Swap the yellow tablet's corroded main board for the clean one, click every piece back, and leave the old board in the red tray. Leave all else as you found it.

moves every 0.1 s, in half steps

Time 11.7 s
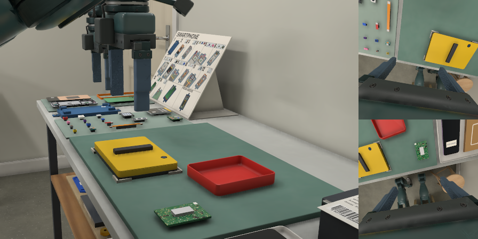C514 R480533405499600500542501409110e476491332 L454545504500600500542500409110e383502526

hold
B505502500
B517507500
B531513500
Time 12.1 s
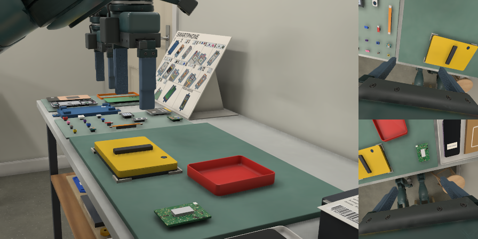C514 R483533409500600501542501409110e478491334 L457545507500600500542500409110e385502528

B540516500
B540516500
B531513500
B516507500
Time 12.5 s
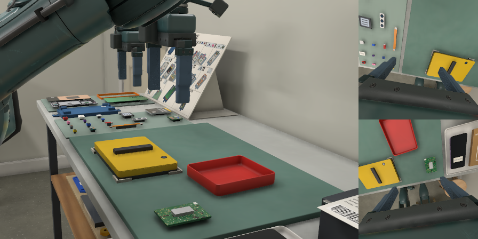C514 R494533421499600500542500409110e490491347 L469545519500600500542500409110e397502541

hold
hold
hold
hold
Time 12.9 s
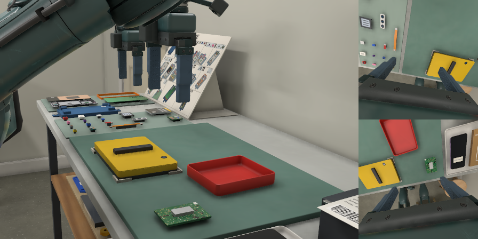C514 R494533421499600500542500409110e491491347 L469545519500600500542500409110e397502542

hold
hold
R490508508500502500460 L501506487498500505460
R478518519501506497460 L504512471495500510460
R460532535503510497460 L508520450492500518460
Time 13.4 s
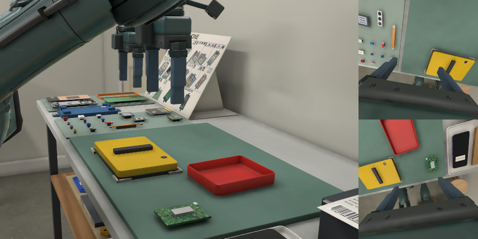C514 R492535423500600500540500409095e491491349 L469546516496600499542500409100e400501541

R445544547505512496460 L510528432488500524460
R437552554504514494460e500484549 L513532418487500528460
R434554556504516494460e498480561 L513534411486500529460
R430554557504516494460e497482570 L513534411484500530461
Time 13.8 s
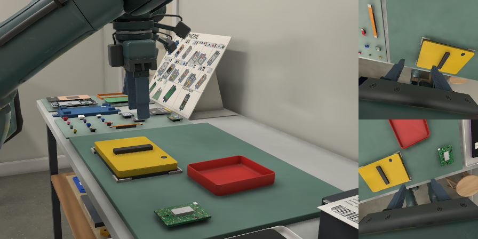C514 R479545434505600503530501405059e491488359 L472553499476597490542500409064e415502535

R431556559506516493460e494484579 L513534411484500532500
R433556558506516493460e488486584 L510536415484500532500
R433554558507516495460e482488591 L504540417486500529500
R433556558505516496500e475490596 L493546428490498519500
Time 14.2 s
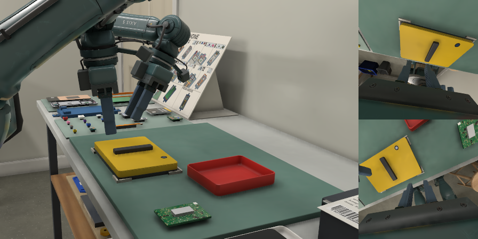C514 R466556445510599505520503402027e489485378 L473560482457588480542500409034e431508525

R437558559504514494500 L482550443495500510500
R451562556504512494500 L478542461497500503500
R469564548503508497500 L485528478
R489552537 L492514490
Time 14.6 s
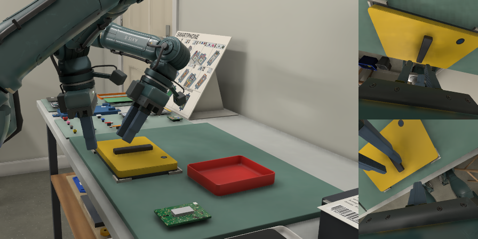C514 R454571459514599506510505401000e483486398 L470570471451584477542500409034e434513524

R498536522
R502518510
hold
hold
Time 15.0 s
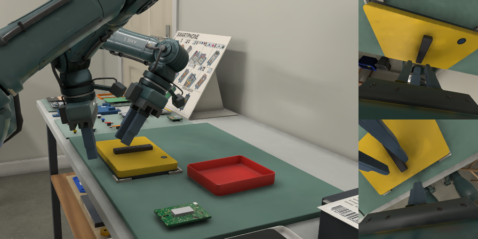C514 R454576462514599506509505401000e483489403 L469570471451584477542500409034e434513524

R500498500
hold
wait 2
R508510503501502502500 L492510495
R515520505 L486520491e500500500
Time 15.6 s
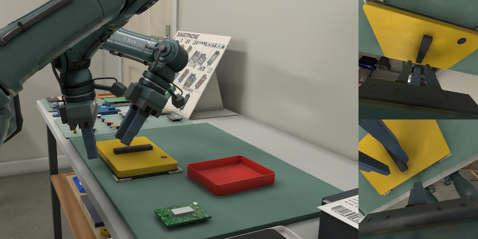C514 R454577462514599506509505401000e483489402 L469571470451584477542500409034e433513525

R513522506 L486524491501500502500
R508516503 L488520492
R505510502 L492514495
R505504502 L496508500
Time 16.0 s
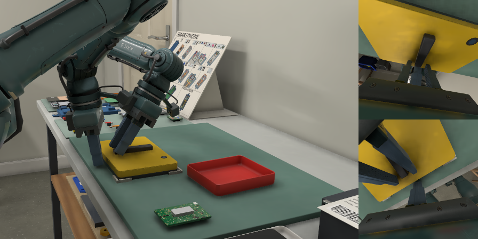C514 R457580463514599506509505401000e484492403 L466575468450584477542500409034e434514525

hold
hold
L500500500500500500466
hold
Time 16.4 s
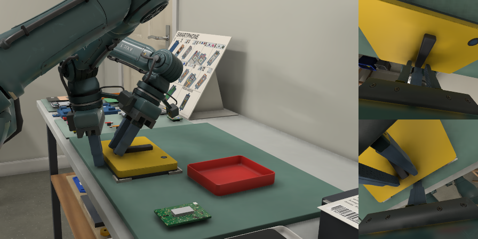C514 R457580463514599507509505401000e485492403 L466576468450584477542500409034e433514525

hold
hold
hold
hold
R503500501
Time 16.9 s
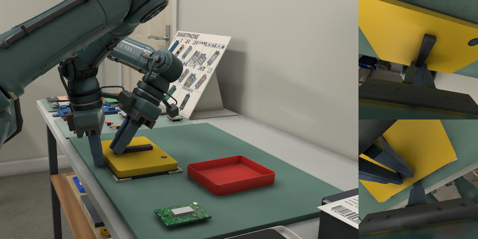C514 R457580463514599507509505401000e485492403 L466576469450584477542500409017e433514525

R510502505 L497500499
R516504507 L495500498
R515508505
R513514506e500502504 L495500498500500500500
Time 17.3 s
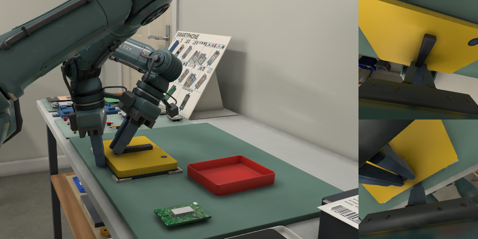C514 R458581464512599506509505401000e485493403 L466576469451584477542500409017e433514525

R513514506e497500508
hold
hold
hold
L495494498
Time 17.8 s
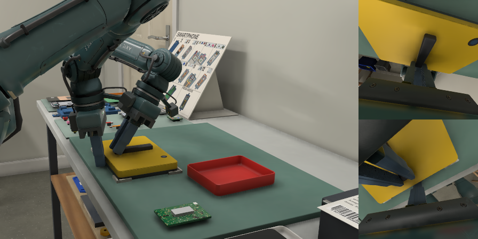C514 R458581464512599506509505401000e485492403 L466576469451584478542500409017e433514525

L495486498
L495480498
L497476497
hold
